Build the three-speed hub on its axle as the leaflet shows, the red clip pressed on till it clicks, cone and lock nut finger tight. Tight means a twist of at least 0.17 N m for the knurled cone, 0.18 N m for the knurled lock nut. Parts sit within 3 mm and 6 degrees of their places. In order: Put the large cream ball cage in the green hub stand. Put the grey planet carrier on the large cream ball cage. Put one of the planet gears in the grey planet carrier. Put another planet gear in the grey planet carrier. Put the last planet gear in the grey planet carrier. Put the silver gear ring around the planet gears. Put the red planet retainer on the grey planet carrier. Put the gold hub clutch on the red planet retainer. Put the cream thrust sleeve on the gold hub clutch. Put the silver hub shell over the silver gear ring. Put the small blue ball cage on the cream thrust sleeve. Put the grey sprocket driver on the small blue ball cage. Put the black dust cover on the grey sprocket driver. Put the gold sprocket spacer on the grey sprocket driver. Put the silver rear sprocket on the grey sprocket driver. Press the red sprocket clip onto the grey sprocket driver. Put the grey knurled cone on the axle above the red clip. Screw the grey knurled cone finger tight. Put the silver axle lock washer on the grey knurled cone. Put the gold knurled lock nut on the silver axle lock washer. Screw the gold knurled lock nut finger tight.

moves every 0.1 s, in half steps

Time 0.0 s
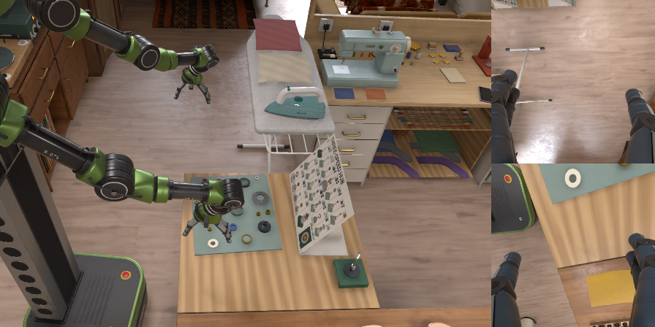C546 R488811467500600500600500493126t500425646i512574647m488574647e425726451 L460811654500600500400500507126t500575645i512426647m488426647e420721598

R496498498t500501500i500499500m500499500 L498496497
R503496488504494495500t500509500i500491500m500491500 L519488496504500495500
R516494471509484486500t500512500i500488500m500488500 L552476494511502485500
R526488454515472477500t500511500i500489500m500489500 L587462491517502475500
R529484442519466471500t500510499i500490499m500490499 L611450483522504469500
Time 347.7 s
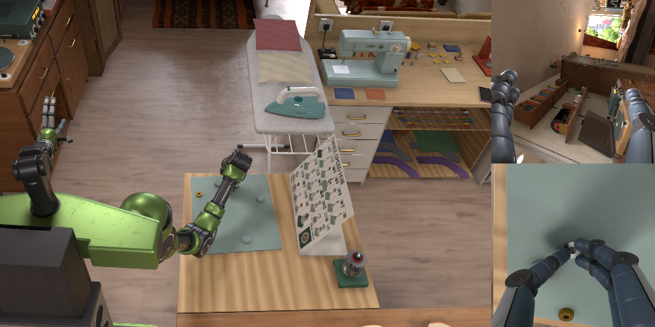C546 R506859563500600500546500411005t500488646i512510647m488509648e476836477 L342772570503468595501595532126t500575645i512426647m488426647e339847468

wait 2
R499492498
R499480498
R500464497500502500500
R504446495502506499500
R512430486502510499500
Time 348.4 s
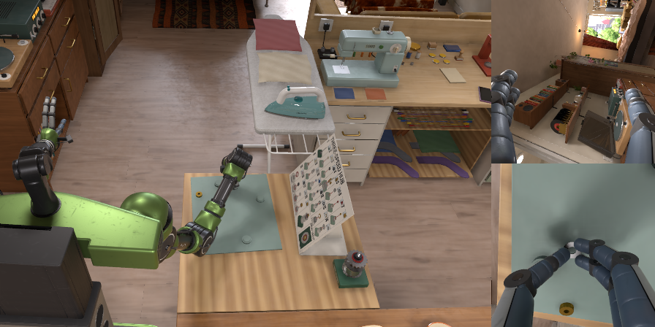C546 R506855563500600500545500411005t500488646i512510647m488509647e477835478 L342772571503468595501595532126t500575645i512426647m488426647e339847468

R522416476500514500500
R540404463500518500500
R557396449500524500500
R572394435500530500500
R580396427500534500500
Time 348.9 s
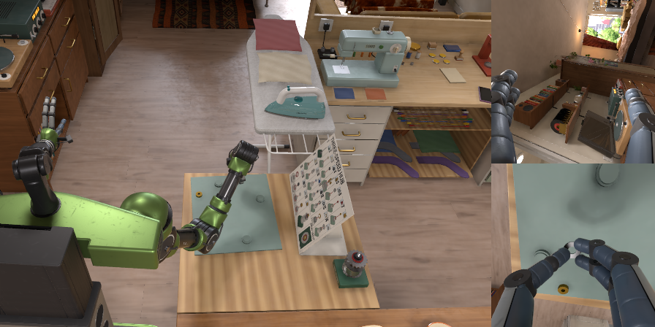C546 R514838557500600501534501406005t500488646i512510647m488509647e482832480 L342772571503468595501595532126t500575645i512426647m488426647e339847468

R587402422498536501500
R591410418498538501500
R593414417500540500500
R596420415499544498500
R597422412499546498500
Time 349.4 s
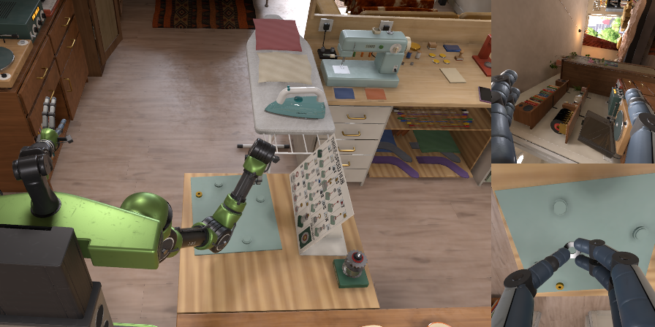C546 R531821542500600501509501400005t500488646i512510647m488509647e493826478 L342772570503468595501595532126t500575645i512426647m488426647e339847468

R598426411499548498500
R600428410500548500500
R600430410500548500500
R602434408500548500500
R602436408499548498500
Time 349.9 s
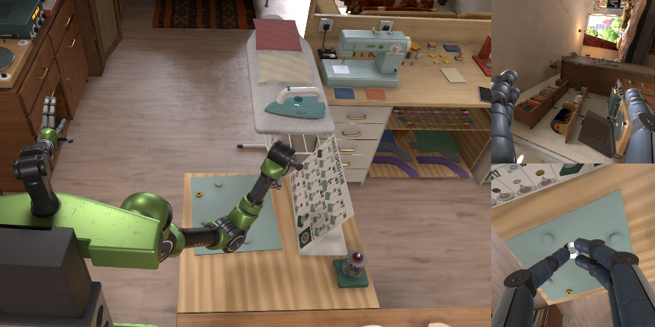C546 R551808525500600501478501402005t500488646i512510647m488509647e506819474 L342772570503468595501595532126t500575645i512426647m488426647e339847468

R602438406499548498500
R602442406499544498500
R604444404
R605446403500512500500
R605448403500498500500
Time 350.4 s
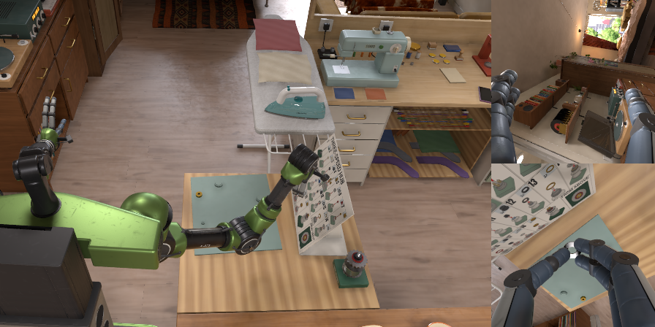C546 R571797508500600500455500411005t500488646i512510647m488509647e518810467 L342772570503468595501595532126t500575645i512426647m488426647e339847468

R607450402500488500500
R607454402499484498500
R607456402500482497500
R607462402500484497500
R608468401502486499500
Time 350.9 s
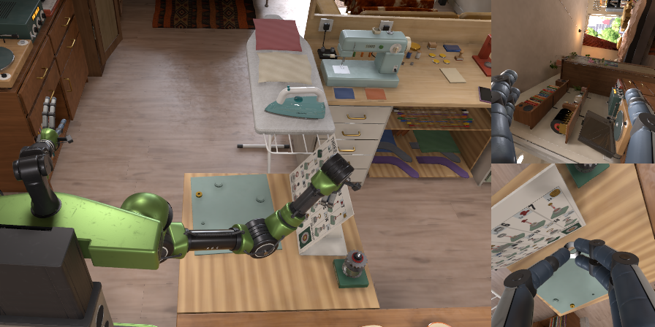C546 R592789490500600500463500407005t500488646i512510647m488509647e531797455 L342772570503468595501595532126t500575645i512426647m488426647e339847468

R610476400500488500500
R610488400500490500500
R608508404
R602534408500498497500
R582570425500504497500
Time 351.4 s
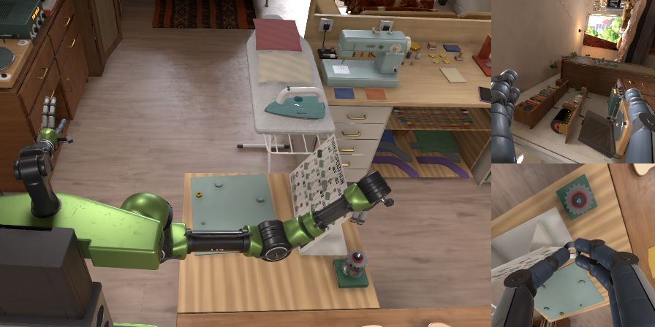C546 R613788472499600500469499405005t500488646i512510647m488509647e539782443 L342772570503468595501595532126t500575645i512426647m488426647e339847468

R560602444500510497500
R536620464500514497500
R519620479500514497500
R507604490500514497500
R501582494
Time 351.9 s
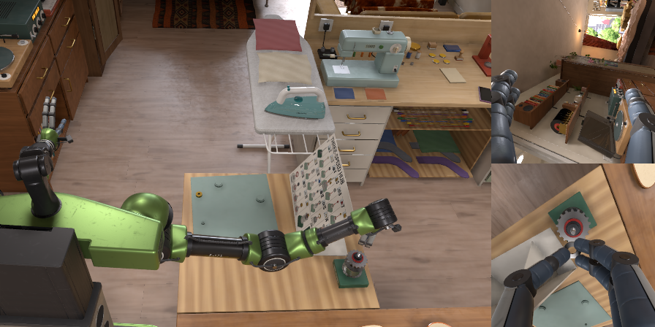C546 R621808465500600500462500408005t500488646i512510647m488509647e538790438 L342772571503468595501595532126t500575645i512426647m488426647e339847468

R498554497500508500500
R497528500500504500500
hold
hold
hold
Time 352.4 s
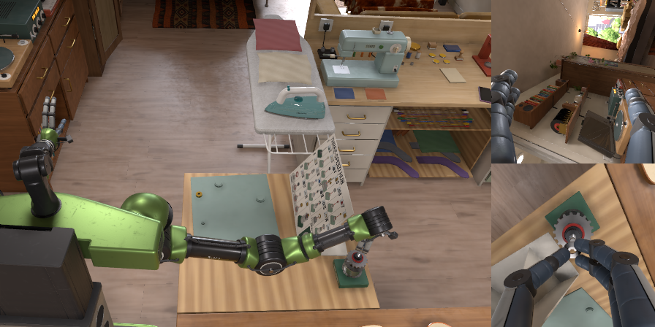C546 R621815465500600500459500409005t500488646i512510647m488509647e536794438 L342772570503468595501595532126t500575645i512426647m488426647e339847468

hold
R498502497499500498500
R498508497498500497500
R498516497
R498522497
R498522497
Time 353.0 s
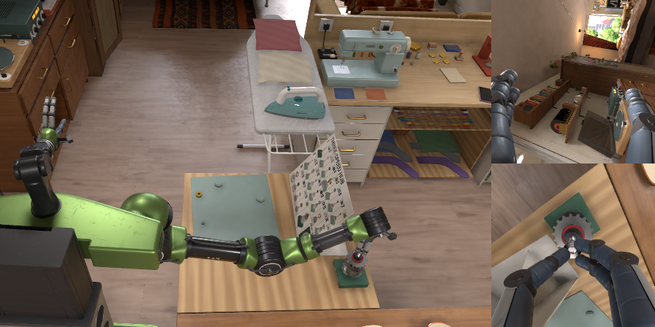C546 R622818465501600499459500409005t500488646i512510647m488509647e535796439 L342772570503468595501595532126t500575645i512426647m488426647e339847468

R498522497
R499518498
R499516498
R497512500
R497510500
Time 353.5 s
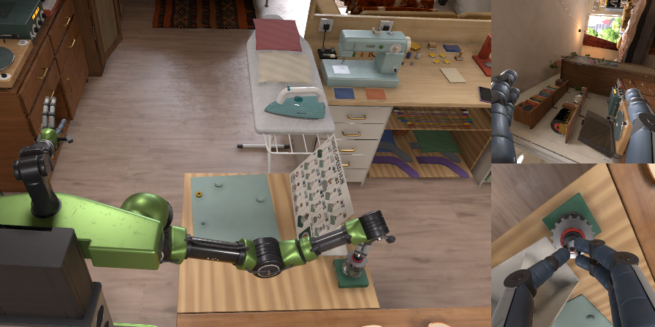C546 R622821465501600499459500409005t500488646i512510647m488509647e534798438 L342772570503468595501595532126t500575645i512426647m488426647e339847468

R496508498
R498508497
R498506497
R499506498
hold
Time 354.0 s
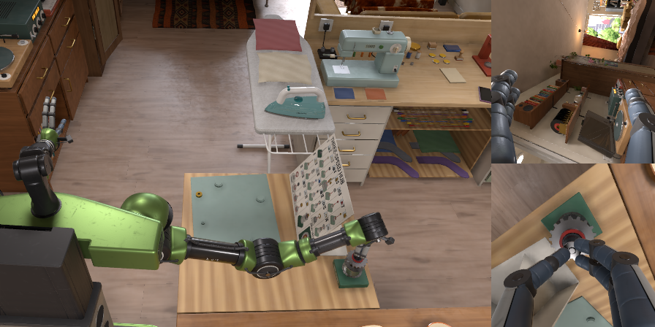C546 R622823465501600499459500409005t500488646i512510647m488509647e534799438 L342772570503468595501595532126t500575645i512426647m488426647e339847468

hold
hold
hold
Rt500503498i500497498m500497498
Rt500499499i500501499m500501499
Rt500496499i500506499m500506499
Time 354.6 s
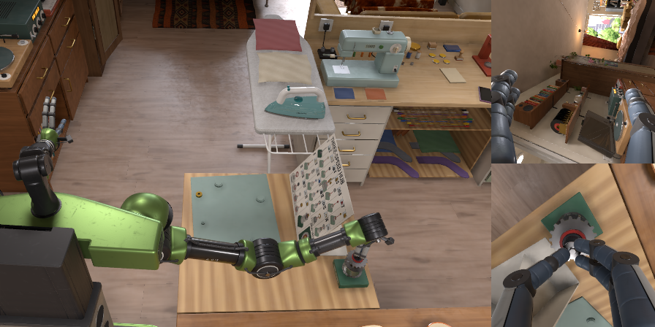C546 R622824465501600499459500409005t500487645i512510647m488509647e534799438 L342772570503468595501595532126t500575645i512426647m488426647e339847468

Rt500495500i500507500m500508500
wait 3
Rt500499500i500501500
hold
hold
R498490497
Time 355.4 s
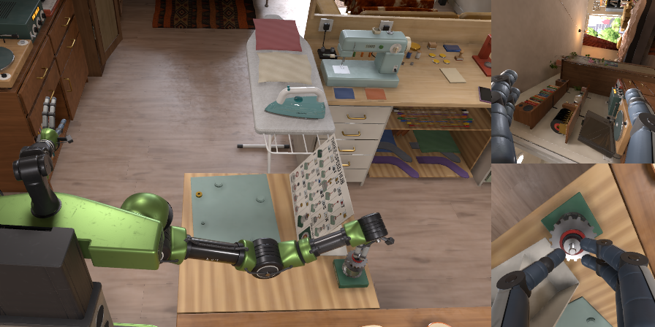C546 R622824465501600499459500409018t500482645i512517647m488517647e534799438 L342772570503468595501595532126t500575645i512426647m488426647e339847468

R498478497t500496500i500504500m500504500
R497450500500496500500t500493500i500507500m500507500
R496422501500492500500
R496392508500488500500
R493372518500486500500
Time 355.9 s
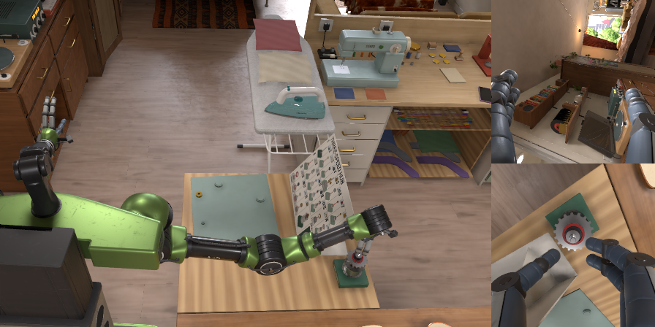C546 R621812465501600499462500407031t500475645i512523647m488523647e536794439 L342772570503468595501595532126t500575645i512426647m488426647e339847468

R490366537500484500500
R482372560500482500500
R474388586500482500500
R463408606500482500500
R454430620500482500500
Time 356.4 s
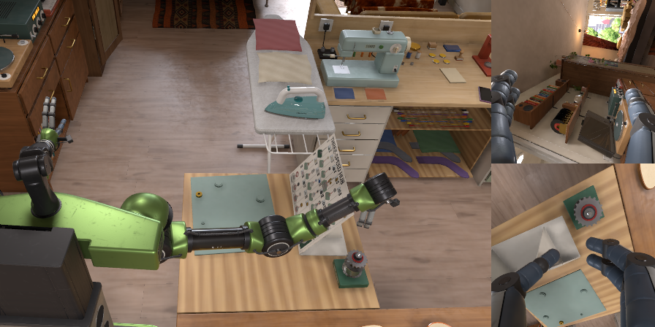C546 R618791479502600499473499404032t500475645i512524647m488524647e539779445 L342772570503468595501595532126t500575645i512426647m488426647e339847468

R444448627501482502500
R436464629501482502500
R428474629501484502500
R422486627500484500500
R416494626500482500500
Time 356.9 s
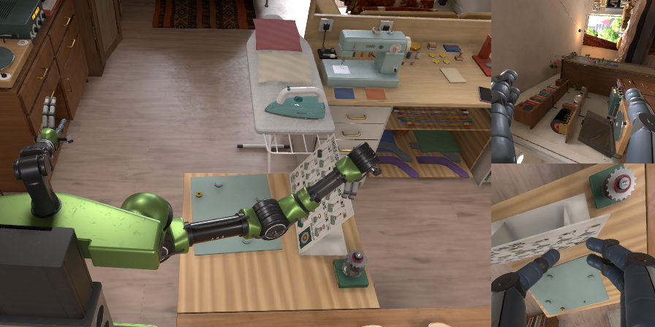C546 R605785504501600499484499401032t500475645i512524647m488524647e536776459 L342772570503468595501595532126t500575645i512426647m488426647e339847468

R410500620500482500500
R405504617501482502500
R398510612501482502500
R393512608501482502500
R388518601500482500500
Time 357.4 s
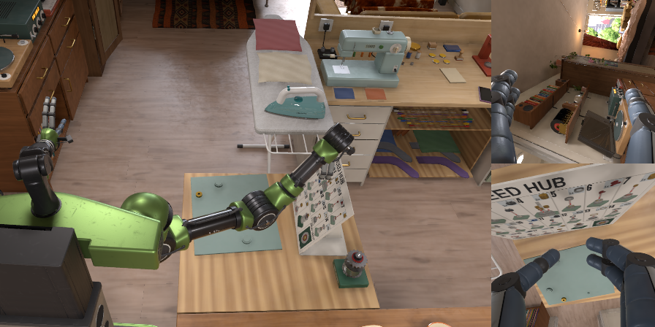C546 R587787526501600499496499400032t500475645i512524647m488524647e528783472 L342772570503468595501595532126t500575645i512426647m488426647e339847468

R385520597500482500500
R382524589500484500500
R378526584501484502500
R373532578501482502500
R372534572501482502500
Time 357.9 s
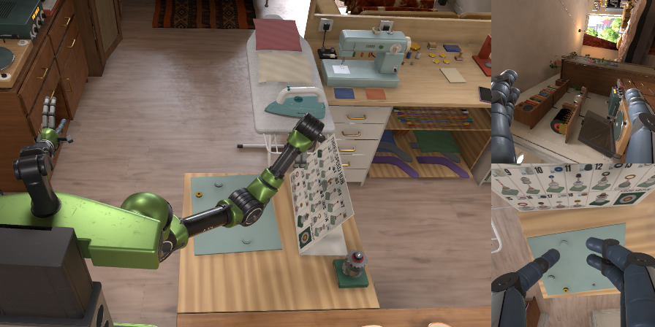C546 R565792543501600500507499400032t500475645i512524647m488524647e517792483 L342772570503468595501595532126t500575645i512426647m488426647e339847468

R368536564501482502500
R366538558501482502500
R363542550500482500500
R361544544500482500500
R360548538500482500500
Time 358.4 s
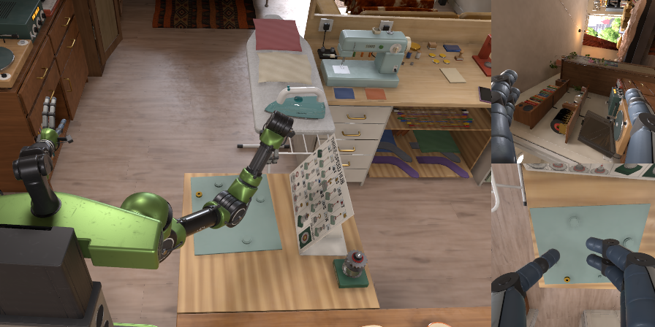C546 R540800554501600500519500402032t500475645i512524647m488524647e504804490 L342772570503468595501595532126t500575645i512426647m488426647e339847468

R360550533500482503500
R360554525500484503500
R361556520500484503500
R362560514500484500500
R363562509500482500500
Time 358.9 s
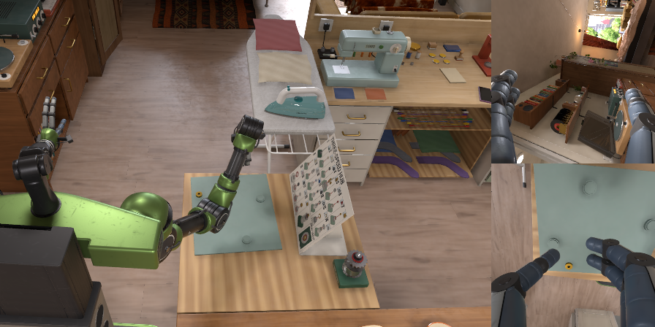C546 R513811558501600500530500405032t500475645i512524647m488524647e489817491 L342772570503468595501595532126t500575645i512426647m488426647e339847468

R364566503500482500500
R366572496501482502500
R370578491500482503500
R376586486500482503500
R385594482500482500500
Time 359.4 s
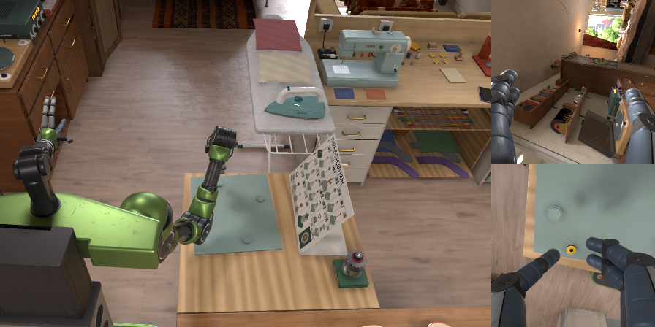C546 R489826558500600500541500409032t500475645i512524647m488524647e474830486 L342772570503468595501595532126t500575645i512426647m488426647e339847468

R397604481500482500500
R413616479500482500500
R433624482500484500500
R455618486501486502500
R476604490501488502500
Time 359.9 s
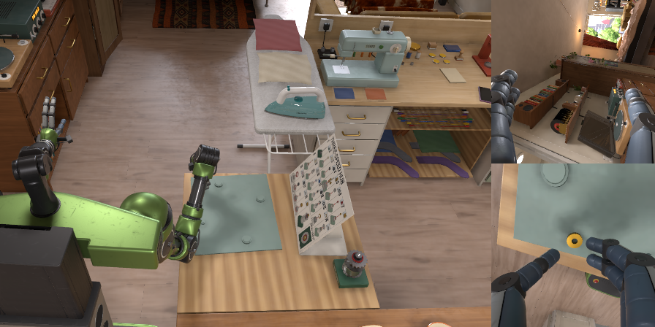C546 R475847555501600500550500414032t500475645i512524647m488524647e463841474 L342772570503468595501595532126t500575645i512426647m488426647e339847468

R488570494
R495540496
R499516498500498500500
hold
hold
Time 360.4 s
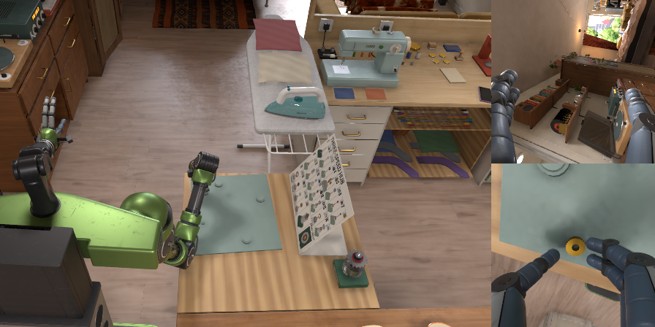C546 R474855555500600500553500415032t500475645i512524647m488524647e462844469 L342772570503468595501595532126t500575645i512426647m488426647e339847468

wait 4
R502498499
hold
hold
R499502496
R498508494
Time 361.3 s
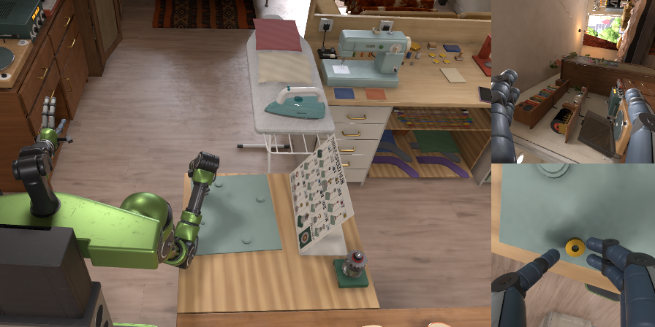C546 R474855554500600500553500415032t500475645i512524647m488524647e462844469 L342772570503468595501595532126t500575645i512426647m488426647e339847468

R498518494
R499524496
R499524498
R499518498
hold
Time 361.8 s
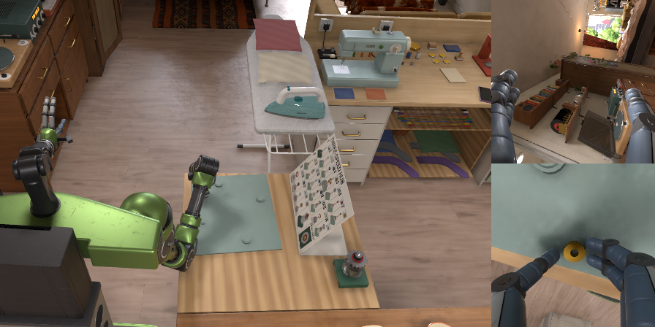C546 R474859554500600500553500415032t500475645i512524647m488524647e461845467 L342772570503468595501595532126t500575645i512426647m488426647e339847468

hold
hold
Rt500504500i500496500m500495500
Ri500495500
Rt500504500i500495500m500495500
Rt500504500i500495500m500494500
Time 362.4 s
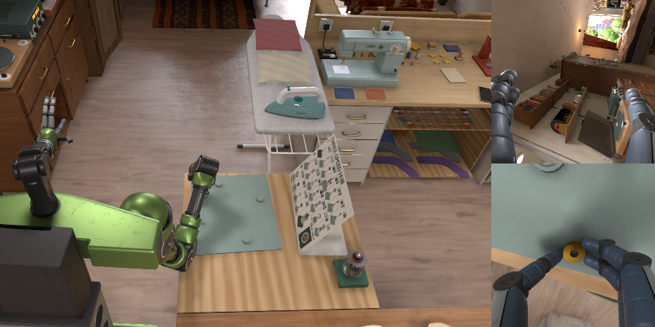C546 R474859554500600500553500415023t500479645i512519647m488520647e461845467 L342772570503468595501595532126t500575645i512426647m488426647e339847468

Rt500504500i500495500m500495500
Rt500505500i500495500m500494500
Rt500501499i500499499m500498499
Rt500504498i500497498m500496498
hold
Rt500505499i500496499
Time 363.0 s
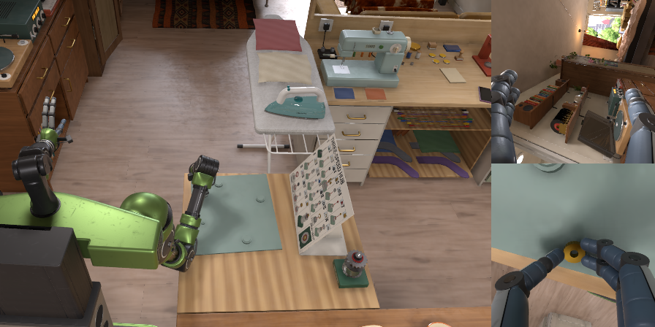C546 R474859554500600500553500415019t500481645i512517646m488517646e461845467 L342772571503468595501595532126t500575645i512426647m488426647e339847468

hold
hold
R500490497
R502478499
R504462499
R507448500500502500500
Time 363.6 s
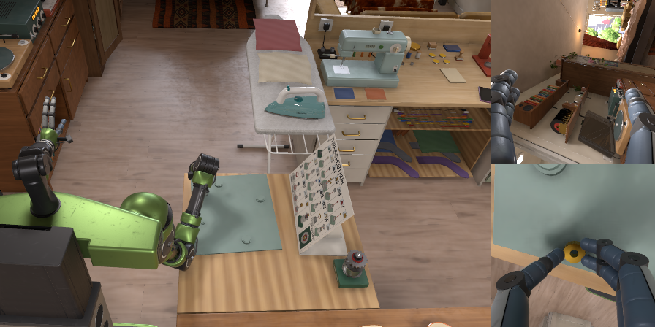C546 R474856554500600500553500415019t500481645i512517647m488517646e461845468 L342772570503468595501595532126t500575645i512426647m488426647e339847468

R522432499500506500500
R539420499500510500500
R565408497500514500500
R587404493500516500500
R606402489500520500500
